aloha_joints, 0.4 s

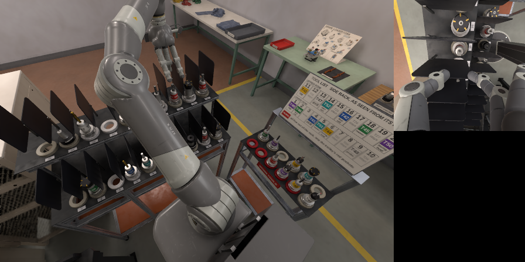R joints -15 49 -81 63 -85 -128 7, 627 -228 1443, 0 1 -100, -98 18 0, 39, tips 0 -33 176, 30 120 161, 0 29 179, -30 125 157. Torso joints 980. Base. Head -40 52. Camera -2 107 1842, 47 -40 -79, -64 -77 0
[-0.258, 0.848, -1.412, 1.094, -1.488, -2.226, 0.124, 0.25, 0.000, -0.033, 0.176, 0.030, 0.120, 0.161, 0.000, 0.029, 0.179, -0.030, 0.125, 0.157, 0.980, 0.000, 0.000, 0.000, -0.699, 0.908]

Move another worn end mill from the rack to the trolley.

[-0.207, 0.856, -1.404, 1.076, -1.486, -2.220, 0.091, 0.15, 0.000, -0.024, 0.174, 0.030, 0.123, 0.158, 0.000, 0.016, 0.176, -0.030, 0.124, 0.158, 0.980, 0.000, 0.000, 0.000, -0.700, 0.908]
